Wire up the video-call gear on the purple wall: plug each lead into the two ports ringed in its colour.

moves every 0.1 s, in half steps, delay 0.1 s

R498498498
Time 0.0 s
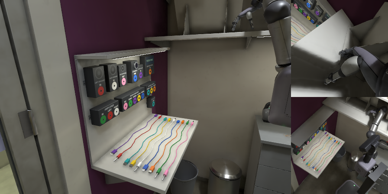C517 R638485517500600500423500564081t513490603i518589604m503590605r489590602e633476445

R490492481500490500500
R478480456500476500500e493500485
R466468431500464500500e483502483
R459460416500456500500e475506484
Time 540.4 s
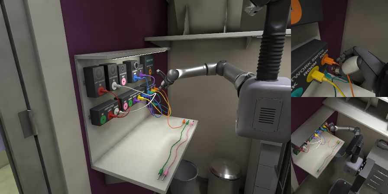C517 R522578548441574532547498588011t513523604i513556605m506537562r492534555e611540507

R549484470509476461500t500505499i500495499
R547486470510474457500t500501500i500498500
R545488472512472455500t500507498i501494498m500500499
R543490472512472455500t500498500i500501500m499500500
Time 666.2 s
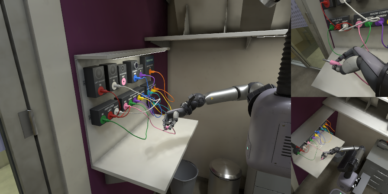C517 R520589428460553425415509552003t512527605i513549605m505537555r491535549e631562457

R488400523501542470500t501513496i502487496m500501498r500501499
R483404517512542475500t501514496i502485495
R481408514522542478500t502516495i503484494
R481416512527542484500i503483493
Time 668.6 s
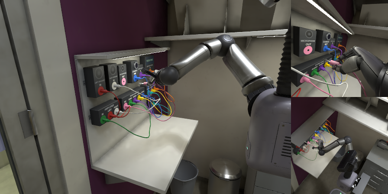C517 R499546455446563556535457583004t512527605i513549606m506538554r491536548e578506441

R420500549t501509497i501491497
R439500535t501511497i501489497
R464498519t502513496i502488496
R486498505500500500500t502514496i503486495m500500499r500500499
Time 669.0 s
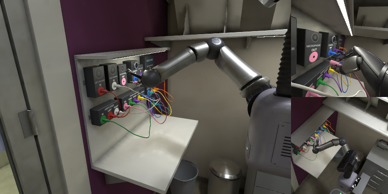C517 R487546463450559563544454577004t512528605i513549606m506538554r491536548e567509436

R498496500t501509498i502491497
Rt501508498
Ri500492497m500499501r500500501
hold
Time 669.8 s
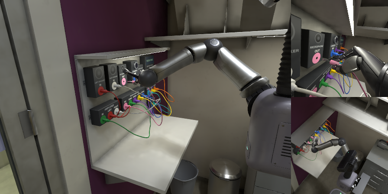C517 R485546464450559563544454577003t513528605i513549606m506537554r491536548e566510436

hold
hold
hold
hold
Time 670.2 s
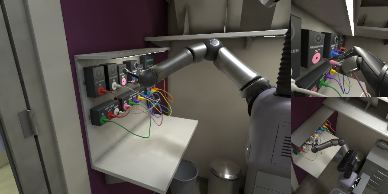C517 R485546464450559563544454577003t513528605i513549606m506537554r491536548e566510436

R488502501496506498500
R477504506492510497500
R469504509492510497500
R471502510496508498500
R479500510
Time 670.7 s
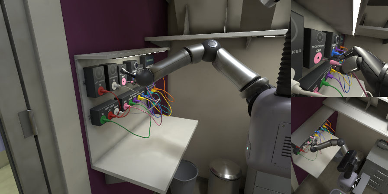C517 R483547465453561564546456577003t513528605i513549606m506537554r491536548e563511435

R485500507
R491500507
R494498505
R492496503
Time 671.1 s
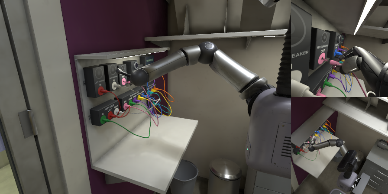C517 R480547467454562564547456576003t513528605i513549606m506537554r491536548e560513434

R492494501i502490497
R490496501t501510497i502489496
R492498501500498500500t502512496i502487495m500501499r500500499
Rt503513496i502486495
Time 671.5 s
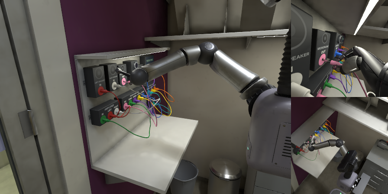C517 R480546467454562564548456576003t511528604i513550606m506537554r491536548e560513433

Rt504515495i503484494
Rt504516495i503483494
hold
R494502499
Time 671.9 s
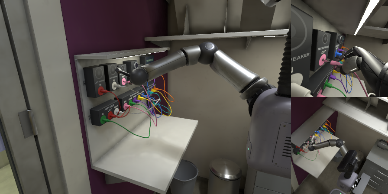C517 R479546467454562564547456576003t511529604i514549606m506538553r491536547e560513434

R498502498t505516494
R504502494500502500500
R507498491500506500500
R509496491500512500500
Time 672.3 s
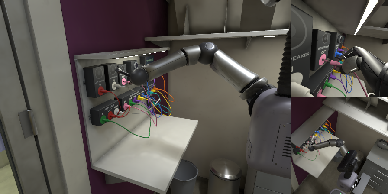C517 R480547467454562564547456576003t512529604i513549606m506538553r491536547e560513434

R505494490t502513496i502485494
R500494496t501508498i502490496
R496498500t501506499i502491497
R494500505t501507498
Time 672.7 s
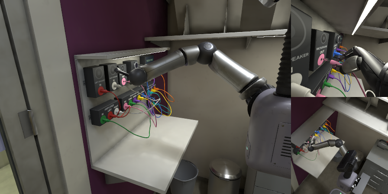C517 R480546466457562566551456574003t513528604i513549606m506538553r491536547e559513433

R494500505t501509497m500499501r500500501
R494500505t500509497
R492498503t501509497i501491497
R490500503t501511497i501489496
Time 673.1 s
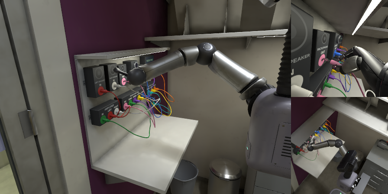C517 R480546467458562566551456574003t513528604i514549606m506537554r491536548e558513432

R490500503t502512497i501487496m500501499r500500499
Rt503514496i502486495
Rt504515495i503485494
Rt504517494i503483493
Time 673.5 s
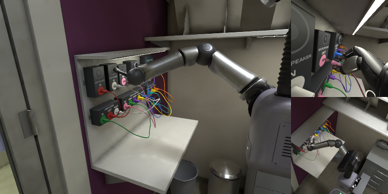C517 R479546468458562566551456574003t511528604i513549606m506538553r491536547e557514432

hold
hold
R500500496
R506500495500498502500
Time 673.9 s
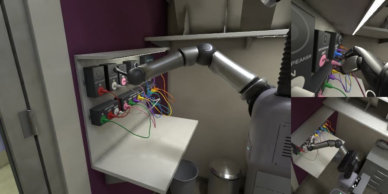C517 R479546468458562566551456574003t512528604i513549606m506538553r491536547e557514432

R511500493502492502500
R511498491502486504500
R509498493t502512496i502488496
R502496496t501508498i501492498
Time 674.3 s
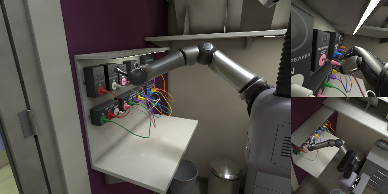C517 R479547467455561565549456575003t513528605i513549606m506538553r491536547e559513433

R496498500500496500500
R492500503m500499501r500500501
R492502505
R494500505
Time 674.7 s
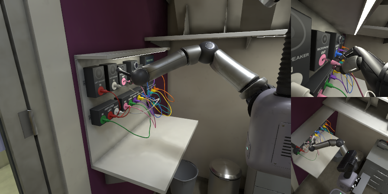C517 R479546467452561564547456577004t513528605i513550606m506538553r491536547e561512434

R494498503i502490496
R490498503t502510497i502488496
Rt503512496i502487495m500501499r500500499
Rt504514496i503486495
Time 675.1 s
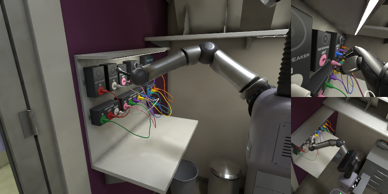C517 R479546468452561564547456577003t511528605i513549606m506537554r491536548e560513434

Rt504515495i503485494
Rt503517494i503483493
Rt502516494
Rt502511497i501488496
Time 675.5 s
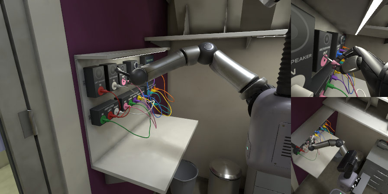C517 R478547468452561563547456577003t513528605i515548606m506538553r491536547e560513434

Rt501507498i500492498
hold
Ri501492497m500500501r500500501
hold
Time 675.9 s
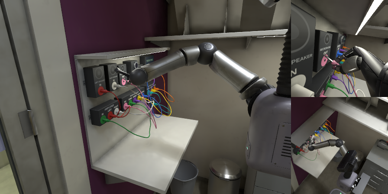C517 R478546468452561563547456577003t513528605i513549606m506538553r491536547e560513434

hold
hold
hold
R504498496
R508498495500500498500
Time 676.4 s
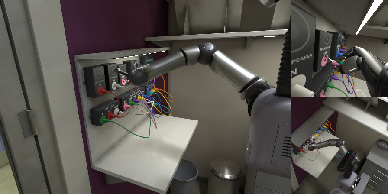C517 R478547468452561563547456577003t513528605i513549606m506538554r491536548e560513434

R508500495497504492500
R506502495491506483500
R502502496488510475500
R500502496484510471500
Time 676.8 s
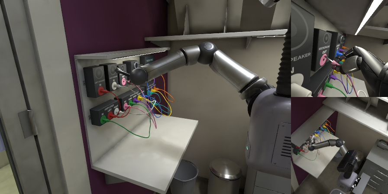C517 R479547468455563563546456577003t513528605i513549606m506538554r491536548e560513434

R500504498485512469500
R500504498485512469500
R500502498488508477500
hold
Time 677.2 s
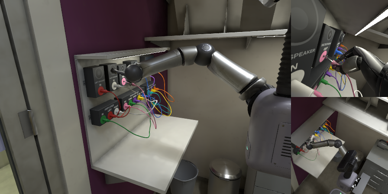C517 R479548468470574560544455578003t513528605i513549606m506538554r491536548e556514431

hold
hold
hold
hold
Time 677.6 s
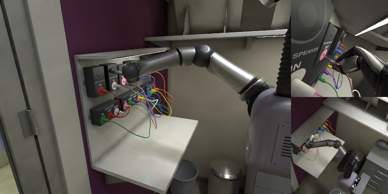C517 R479548468475578558543455578003t513528605i513549606m506538554r491536548e555515430

R498496498
R496494500
R492492499
R492494499
R492494499
R494496499
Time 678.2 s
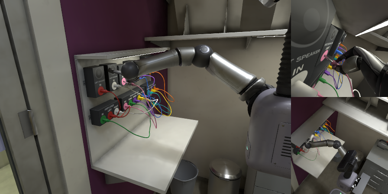C517 R478548468475578558543455578003t513528605i513549606m506538554r491536548e554515429

R496496500
hold
hold
hold
